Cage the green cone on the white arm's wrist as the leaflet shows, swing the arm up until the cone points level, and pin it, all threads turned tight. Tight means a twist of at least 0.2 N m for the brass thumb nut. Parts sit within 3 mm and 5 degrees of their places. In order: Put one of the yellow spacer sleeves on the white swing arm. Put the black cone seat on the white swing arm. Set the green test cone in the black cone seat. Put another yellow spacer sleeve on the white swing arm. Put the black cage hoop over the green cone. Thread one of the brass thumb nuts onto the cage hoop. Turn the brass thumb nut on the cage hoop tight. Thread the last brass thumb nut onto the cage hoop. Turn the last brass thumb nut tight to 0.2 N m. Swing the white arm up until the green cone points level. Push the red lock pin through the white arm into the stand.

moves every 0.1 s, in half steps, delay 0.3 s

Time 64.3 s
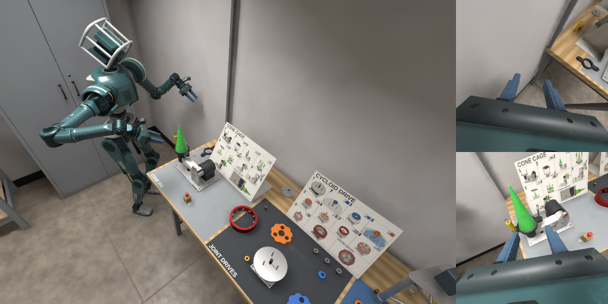C542 R418699489573557537545500411053e304676456 L447725642571567477470500405048e359738683

B503502481
B505503471
B507504461
B509506452
B510506444
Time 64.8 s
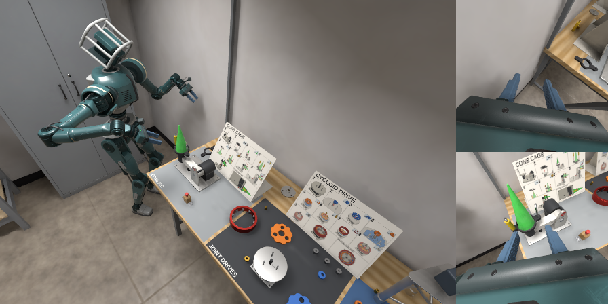C542 R415699487574557535543500410053e301676457 L448725639570567475467500406048e362738682

B511506437
B511507431
B512508427
B513508424
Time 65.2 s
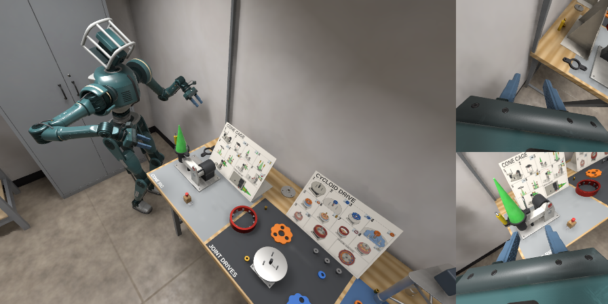C542 R406699477578557526532500405053e286676462 L457725624567567467456500410048e379738677

B514508422
B514508421
B513507423
B513507425
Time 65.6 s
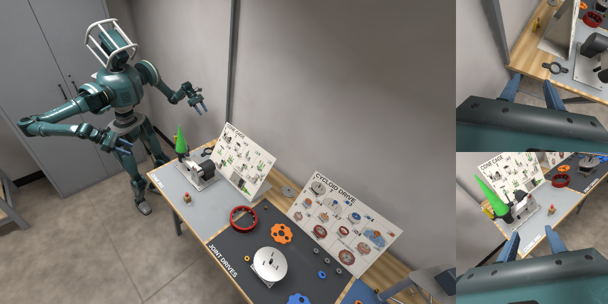C542 R383699462582557506508499400053e265676475 L468725593557567452436500424048e403738664

B512507430
B511507435
B510506441
B509505448
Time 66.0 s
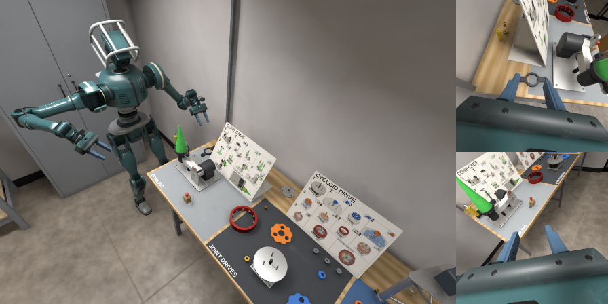C542 R357699453581557487484500401053e246676494 L471725560544567440419500441048e424738645

B507505457
B505504467
B504502477
B502501488
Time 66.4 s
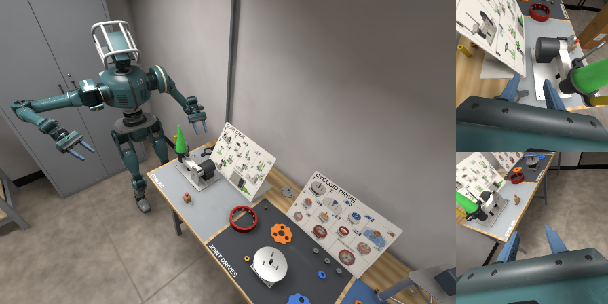C542 R337699450577557472466500406053e234676511 L468725534532567433410500457048e438738626

hold
hold
hold
hold
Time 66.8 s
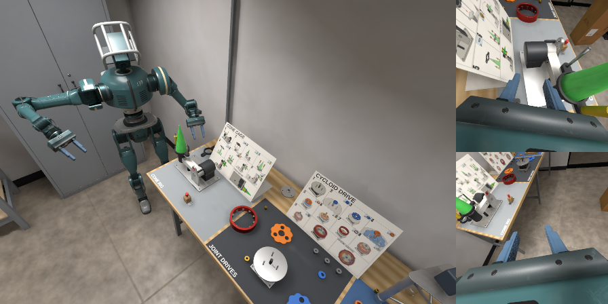C542 R328699450575557467459500409053e231676518 L465725524527567431407500464048e442738618

hold
L517512514500494500500
L537524532498488499500
L554536547498482499500
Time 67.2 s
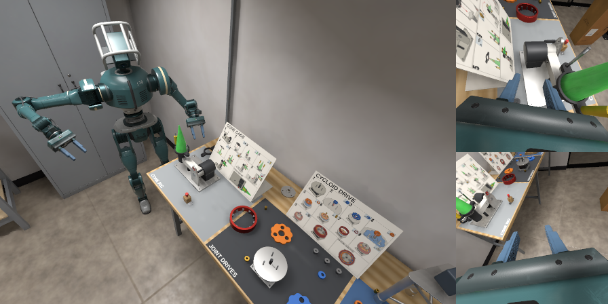C542 R328699451575557467459500409053e231676518 L465725525527567431407500464048e442738619

L567544557498476499500
L573548562498474499500
L573548562498474499500
L576548557498474499500e465508526
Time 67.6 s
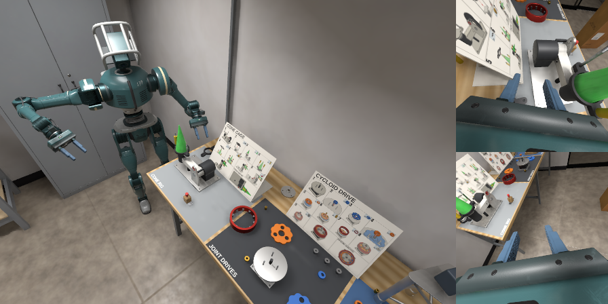C542 R328699451575557467460500409053e231676518 L472730531533566433410500456048e439738626

L578546549499476497500
L581546539499478497500
L583542529500480500500
L583536515500482500500
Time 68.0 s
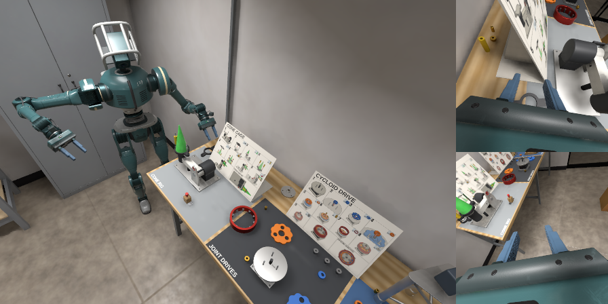C542 R328699451575557467460500409053e231676518 L486739542544565438419500441048e431739635

L582530501501486498500
L583522492501488498500
L583514488500488500500
L582506485500490500500
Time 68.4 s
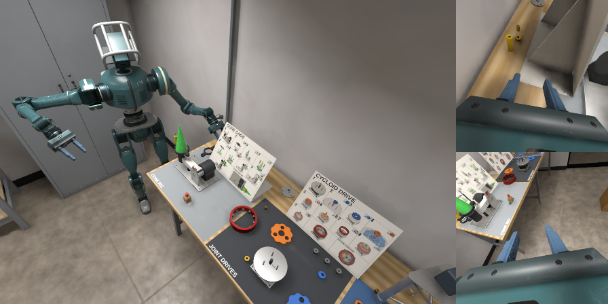C542 R328699451575557467459500409053e231676518 L507750550555565447431500428048e432740633

L579498483500490500500
L569490484500492500500
L557488484499494497500
L538490490499496497500
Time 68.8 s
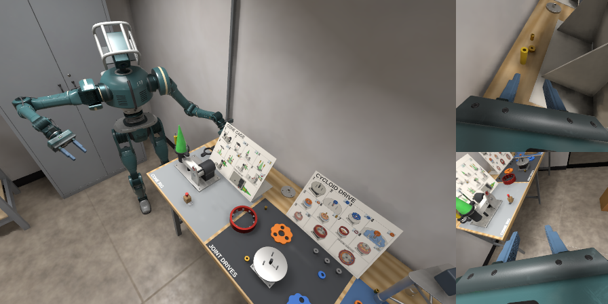C542 R328699450575557467459500409053e231676518 L525754548559565452437500422048e440738624

L522494494500498500500
L511496497500498500500
L505498499
L501498498
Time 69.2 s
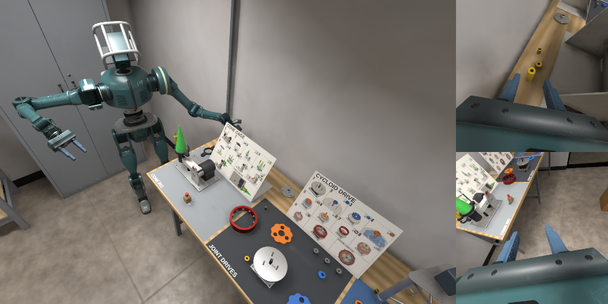C542 R328699450575557467459500409053e231676518 L538752545562564455441500419048e448734617

hold
hold
hold
hold
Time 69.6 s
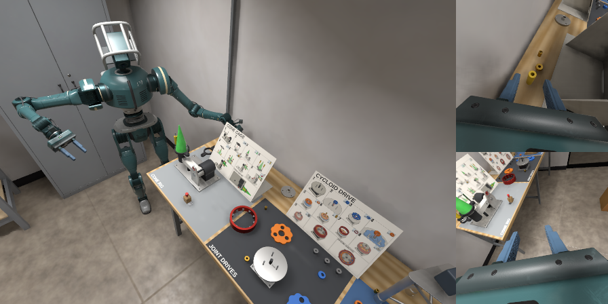C542 R328699450575557467459500409053e231676518 L540751545562564455442500419048e449733615

L508514493
L516530484500500500492
L524540479
L526542478500500500488
L523538483
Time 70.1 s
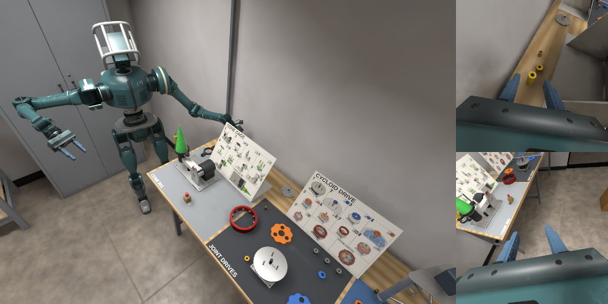C542 R328699451575557467459500409053e231676518 L541753544562564455442500419048e449733615

L517532487
L511518493
hold
hold
